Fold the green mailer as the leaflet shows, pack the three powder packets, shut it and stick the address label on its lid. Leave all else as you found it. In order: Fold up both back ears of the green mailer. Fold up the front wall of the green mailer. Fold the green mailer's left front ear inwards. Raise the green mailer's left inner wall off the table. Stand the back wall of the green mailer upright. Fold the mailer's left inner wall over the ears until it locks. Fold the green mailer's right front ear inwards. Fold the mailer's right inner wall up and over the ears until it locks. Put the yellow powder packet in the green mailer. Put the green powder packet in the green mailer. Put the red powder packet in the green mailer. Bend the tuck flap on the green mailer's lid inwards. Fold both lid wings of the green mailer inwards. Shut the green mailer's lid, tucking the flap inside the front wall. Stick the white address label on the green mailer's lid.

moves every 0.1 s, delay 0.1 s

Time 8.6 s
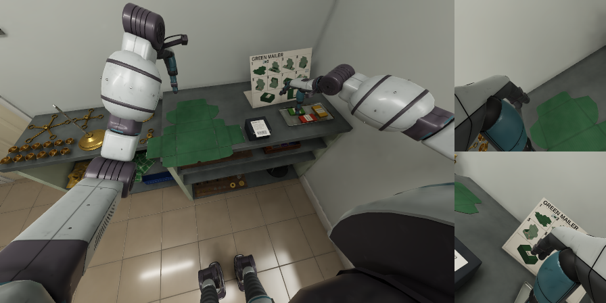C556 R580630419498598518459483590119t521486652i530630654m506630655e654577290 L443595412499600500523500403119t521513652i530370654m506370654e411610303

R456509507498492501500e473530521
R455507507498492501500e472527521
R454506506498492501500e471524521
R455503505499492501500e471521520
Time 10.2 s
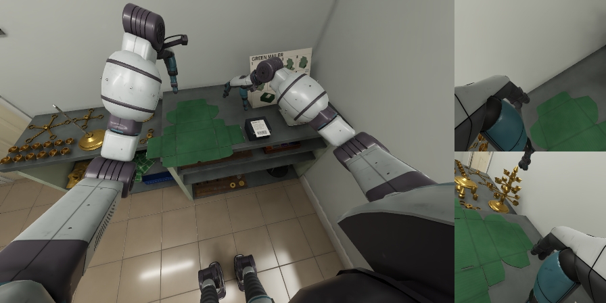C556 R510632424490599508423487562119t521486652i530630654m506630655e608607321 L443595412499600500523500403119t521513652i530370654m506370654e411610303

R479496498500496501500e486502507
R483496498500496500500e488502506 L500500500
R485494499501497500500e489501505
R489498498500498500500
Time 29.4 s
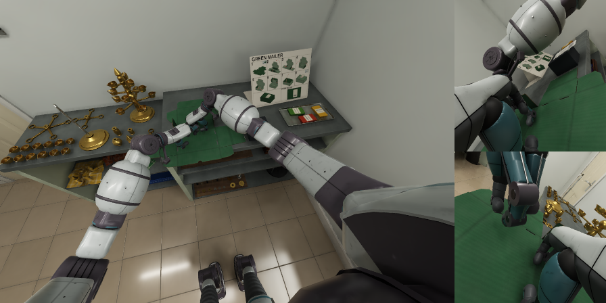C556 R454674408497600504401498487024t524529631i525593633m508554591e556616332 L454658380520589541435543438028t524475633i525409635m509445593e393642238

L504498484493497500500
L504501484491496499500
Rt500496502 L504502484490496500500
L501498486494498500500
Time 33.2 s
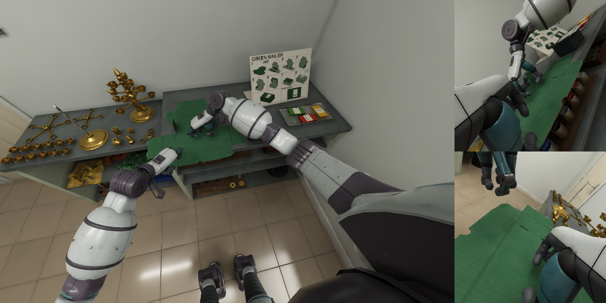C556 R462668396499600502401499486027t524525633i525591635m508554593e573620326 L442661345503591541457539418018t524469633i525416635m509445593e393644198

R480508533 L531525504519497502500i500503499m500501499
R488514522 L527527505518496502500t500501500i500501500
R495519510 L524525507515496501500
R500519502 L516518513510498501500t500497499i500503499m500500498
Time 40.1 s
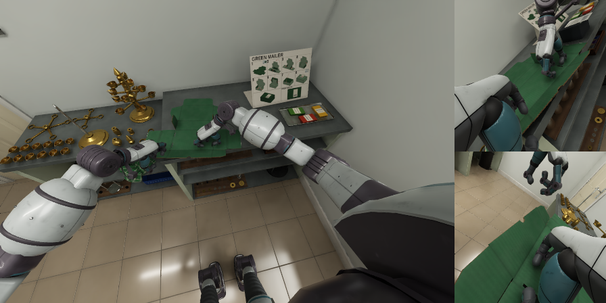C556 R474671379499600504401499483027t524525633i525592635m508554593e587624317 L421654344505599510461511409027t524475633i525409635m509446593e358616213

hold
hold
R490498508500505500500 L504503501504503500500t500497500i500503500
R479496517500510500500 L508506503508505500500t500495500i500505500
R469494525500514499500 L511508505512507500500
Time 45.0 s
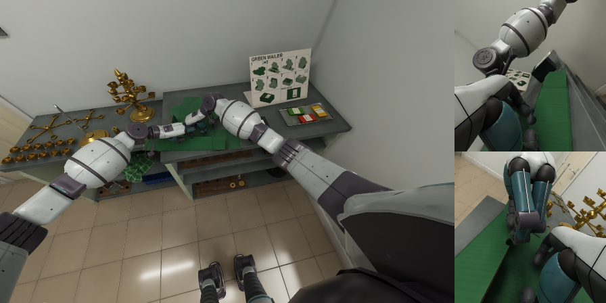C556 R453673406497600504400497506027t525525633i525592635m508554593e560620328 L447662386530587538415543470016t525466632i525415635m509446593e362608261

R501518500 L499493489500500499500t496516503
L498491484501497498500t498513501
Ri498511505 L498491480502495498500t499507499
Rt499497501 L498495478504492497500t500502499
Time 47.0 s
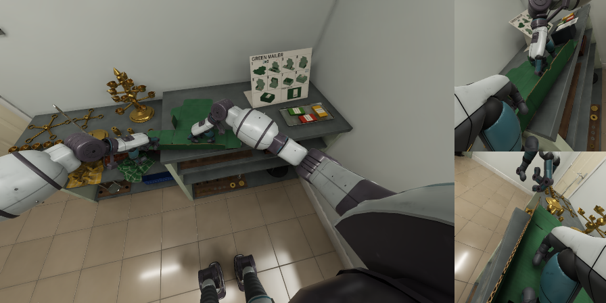C556 R466670382500600505400500503028t524525633i525592635m508554593e582625318 L408654352507599509444511418028t524476633i525409635m509446593e337577230

R501505486
L500502500
hold
hold
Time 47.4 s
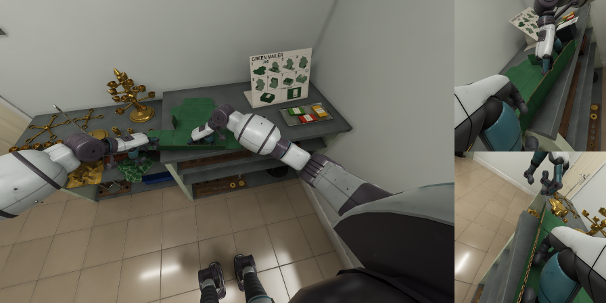C556 R466671377500600504400500503028t525525633i525592635m508554593e585627314 L408654353506599509444511418028t524476633i525409635m509446593e337576230

hold
hold
R498514500 L500507500
R496524500 L499513501
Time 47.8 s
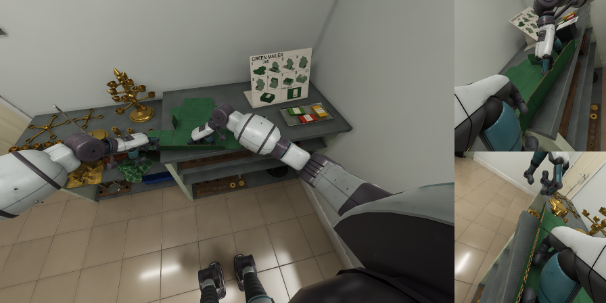C556 R466671377500600504400500503028t525525633i525592635m508554593e585627315 L408654353506599509444511418028t524476633i525409635m509446593e337576230

R497520499 L499517501
Rt499500501 L498516503
R501517499i499503503 L499516504
Ri499503504 L498514506
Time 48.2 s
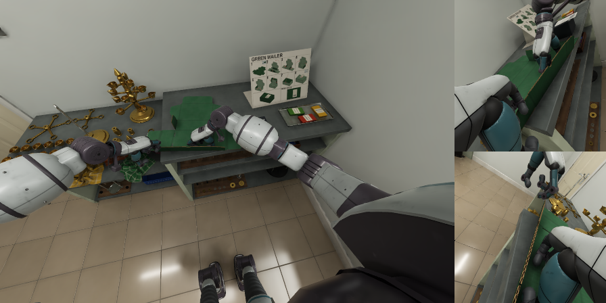C556 R465674378499600504400499503027t524525632i525590633m508554593e583628315 L407661354506599509444511418028t524476633i525409635m509446593e338579232

Rt499500502i499504504 L496513516500498500500
Ri499504505 L495511527500497500500i500499500
L500502534500494500500
Rt500500502i499505505 L507495534500491501500
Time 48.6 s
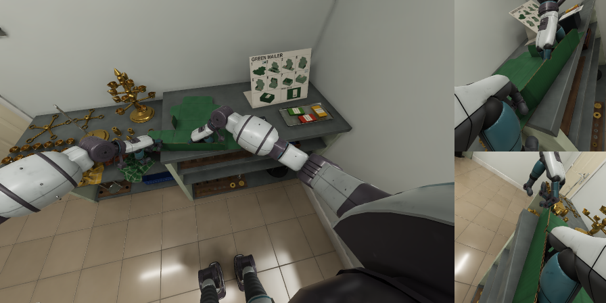C556 R465674378499600504400499503026t524525632i525590633m508554593e583628315 L407665361507599509446512416028t524476633i525409635m509446593e340583236

R500517499500499499500t499500503 L517493529500490501500
Ri498506506 L524494522500490500500t500499500i500501500
Ri498507506 L526497513500489500500t500496500i500505500e511515513
Ri498508506 L524499505500488501500t500495500
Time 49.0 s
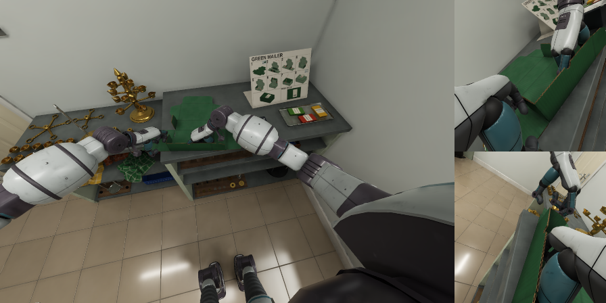C556 R465673378499600504400499503026t524525633i525589634m508554593e583627315 L414663371505599510459511409027t524475633i525410635m509446593e345590244

Rt499499502 L522499502500487501500t500495500i500505500
Ri498509506 L522500502500488500500t500496500i500505500
Ri498510506 L521501503500490500500i500505500
R501519499500499499500 L520502503500491500500t500498499i500505500
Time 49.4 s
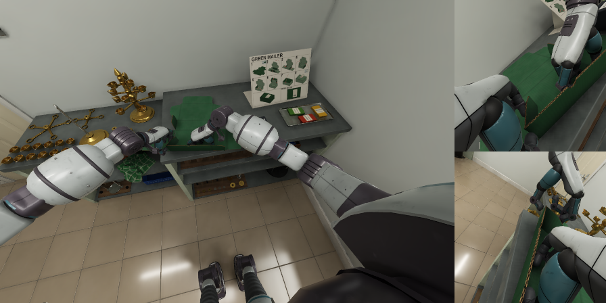C556 R465673378499600504400499503026t524525633i525589634m508554593e583627315 L424662372503599510476511404018t524469634i526417635m509446593e350597247

Ri498511506 L519502503500492500500t500499500i501505500
Ri498512506 L518502502500493500500t501497498i501503498m500500498
L510502502t501492497i501507496m500501496
R500519499t499498502i498513506 L503501502500498501500t502488496i502510495
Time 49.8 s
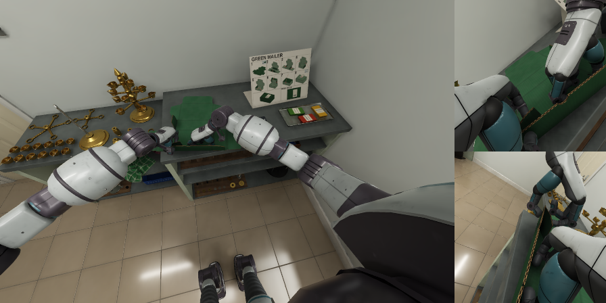C556 R465673378498600504400498502026t524525633i525589634m508554593e583628315 L432663372502599511487511401013t524467633i527422634m509446592e355605249

Lt501491497i501506497m500500496
Ri498514506 L500501502500500500500t500495500i500503501m500500496
L499501503t499499501i499500503m500500496
Ri498515505 Lt500499501i500501502m500500496
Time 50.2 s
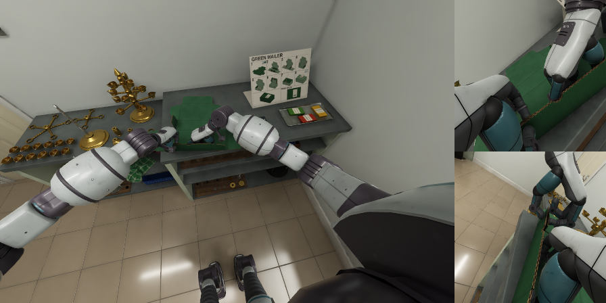C556 R465673378498600504400498502026t524526633i525589635m508554593e583628315 L432663372501599511487511401001t525459631i527428632m509446587e356606250

Lt500497500i500503500m500500496
Rt499497501i498516505 Lt500495499i500504499m500500496
Ri497516505 L499502502i500504499m500500496
Ri497516506 Li500502500m500500498
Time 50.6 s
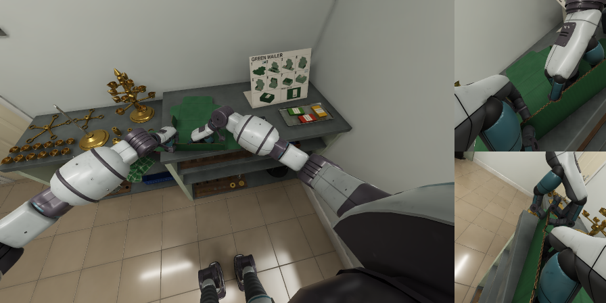C556 R465674378498600504400498502026t524526633i525590634m508554593e583628315 L432663372501599511487511401000t525458632i527430633m509447582e356606250

Rt498496502 Lt500499500i500501500m500500501
Ri497517506 Lt500501500i500499500m500500503
Lt500502500m500500502
Ri497518506 Lt500502500i500498500
Lt500502500
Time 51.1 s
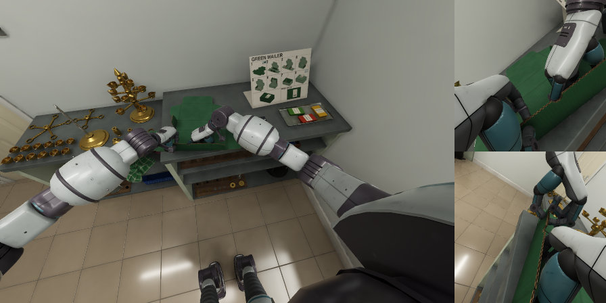C556 R465674378498600504400498502026t524525633i525590634m508554593e583628315 L432662372501599511487511401000t524459632i527429634m509447583e356606250

Ri497519506 Lt500504500i499496499
Rt499495502 Lt500508502i498490500m500500503
Lt500510500i498487500m500500506
Lt500509501i498488501m500499508
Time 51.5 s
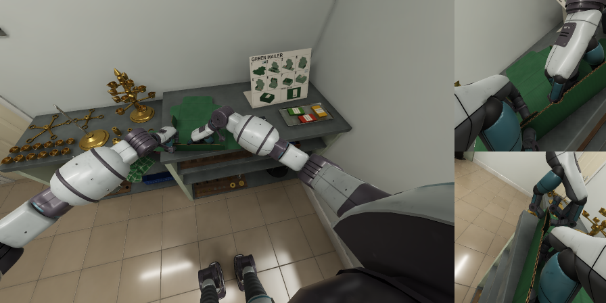C556 R465673378498600504400498502027t524525633i525591634m508554593e583628315 L432662372501599511487511401008t525464632i527424634m509447583e356606250

Lt500503500i499491501m500499506
Rt499495503 Lt500499501i500497501m500499505
Lt500499500
Lt500495499i501507499m500500499
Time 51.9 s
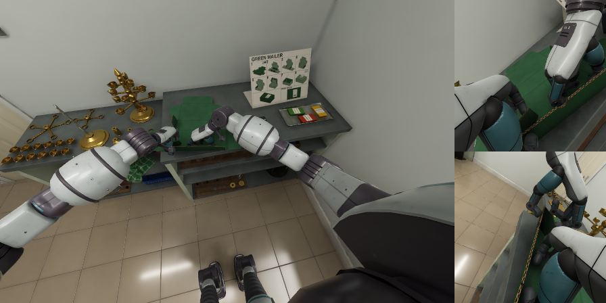C556 R465674378498600504400498502027t524525633i525591634m508554593e583628315 L432662372501599511487511401022t524471633i525411635m509446591e356606250

Ri497517506 Lt501490497i502512497m500500496
Lt501487496i502514495
Lt501491497i501507497m500500496
Lt500497500i500501501m500500496
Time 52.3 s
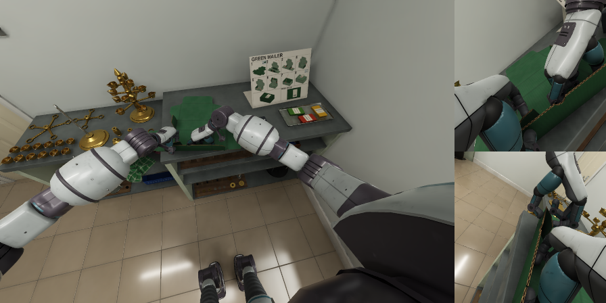C556 R465673378498600504400498502028t524525633i525592635m508554593e583628315 L432663372501599511487511401009t525463631i527422632m509446589e356606250

Lt500503502i499496504m500500496
Ri497516506 Lm500500496
Lt500501501i500499501
Li500501500m500499499
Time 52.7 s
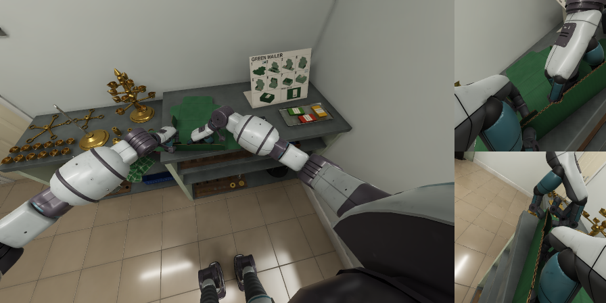C556 R465673378498600504400498502028t524525633i524592635m508554593e583628315 L432662372501599511487511401009t525463632i526421635m509446584e356606250

Rt500495502 Lm500500501
L499503503m500500502
L498504504m500500503
Lm500500503
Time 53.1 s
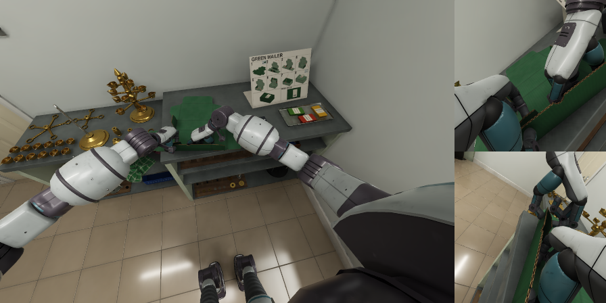C556 R465673378498600504400497502028t524525633i525592635m508554593e583628315 L432662372501599511487511401009t525463633i526422635m509446584e356606250

Ri497515506 Lm500500503
Lm500500503
Lm500500503
L499499502
L499487501t499500500m500500502
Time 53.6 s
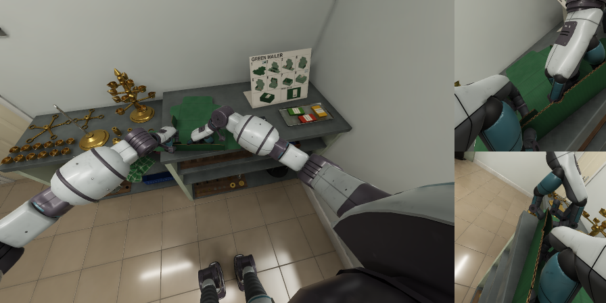C556 R465673378497600504400497502028t524525633i525592635m508554593e583628315 L432663372501599511487511401009t525463633i526422635m509446588e356606250

Rt500495501 L499475500e492487503
L496467501500501500500
L491468502500504500500i500499500m500500503
Rt501496501 L482477507499509500500t500504500i499495500
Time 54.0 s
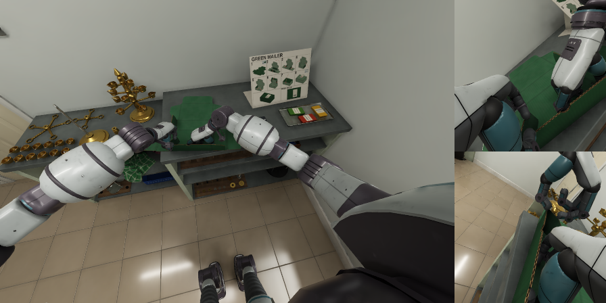C556 R465673378497600504400497502028t524524633i525592635m508554593e583628315 L431653371501599512487512402009t524463633i526422635m509446590e353601251

L474490511499513500500
Rt501497500i498514506 L467501515500517500500i499496500
Rt501496500 L463507517501518499500
L463508517502518498500
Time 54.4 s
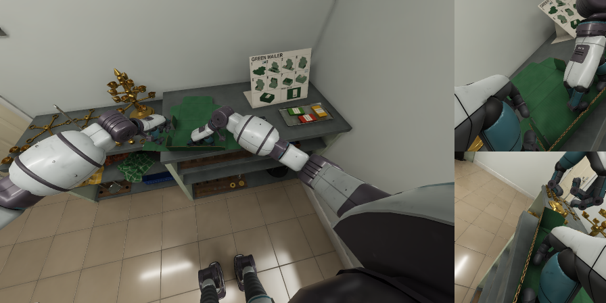C556 R465673378497600504400497502029t524523633i525592635m508554593e583628315 L422646375502599511469511406015t524466633i526417635m509446593e347591250

L466508516502517497500
Rt500497501 L469507516503516495500
L471508516504515494500
L473509516504514494500
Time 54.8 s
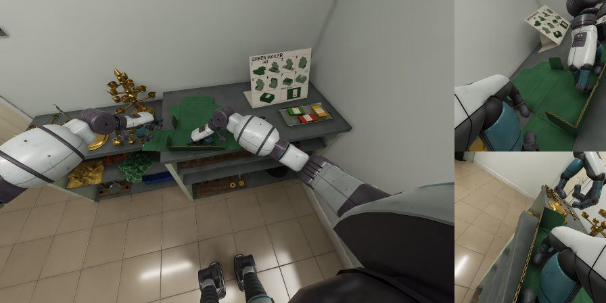C556 R465673378497600504400497502031t525522632i525592635m508554593e583628315 L408648381510599513446517417015t524467633i526416635m509446593e345585250

L476511516505513493500
Rt500497501 L477512515505513491500
Rt500496501 L477515513505512490500
L478516511506510490500
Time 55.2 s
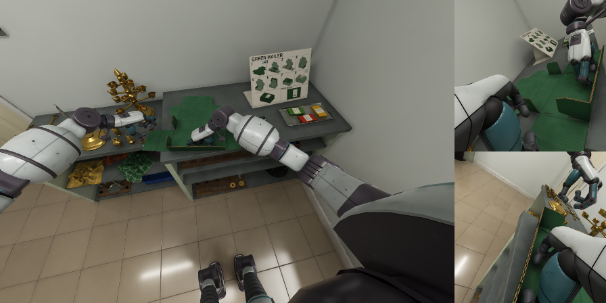C556 R465673378497600504400497502031t525522633i525592635m508554593e583628315 L398651387524596517433529431015t524467633i526416635m509446593e349592253

Ri497514507 L480519509506509490500
L481522506507508489500
Rt500496500 L481524505507507488500e522519520
Rt501496500i497514506 L481527503506505487500e524516524
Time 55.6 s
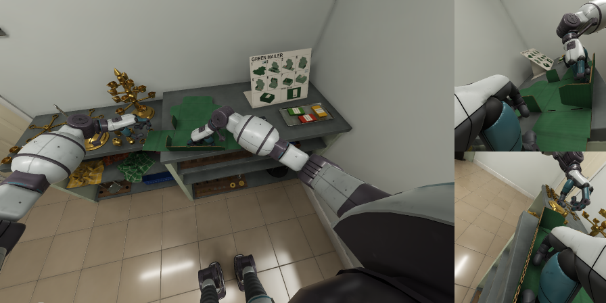C556 R465673378497600504400497502031t524521633i525591635m508554593e583628315 L390657391542588522431547445015t524467633i526416635m509446593e358602260

Rt502495500 L483526503506505487500e527512530
Rt503495500 L487523502505504490500e527507533
Ri497515506 L491517502503503493500e522501530
Rt504495500 L495509503501502497500e512498518
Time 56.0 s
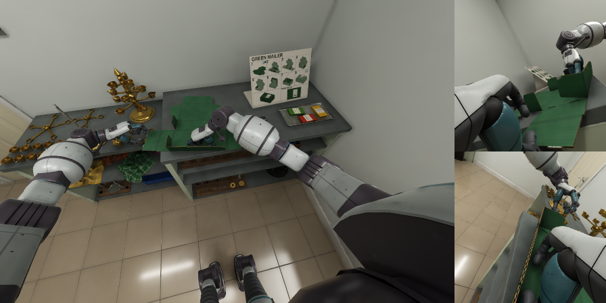C556 R465673378497600504400497502032t524520633i525591635m508554593e583628315 L384666392559576527438565456015t524467633i526416635m509446593e369608271

Rt504495500 Le503499506
L499502502
Rt504495500i497515506
L499503502499500500500
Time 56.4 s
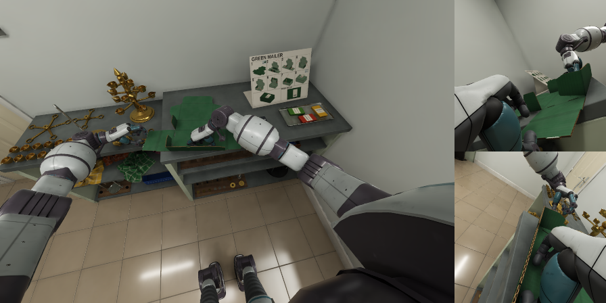C556 R465673378497600504400497501033t526519633i525591635m508554593e583628315 L383667392562574527439567458015t524467633i526416635m509446593e372607276

L499503502
Rt503495500 L500506502
Ri497516506 L502515502
L506522503
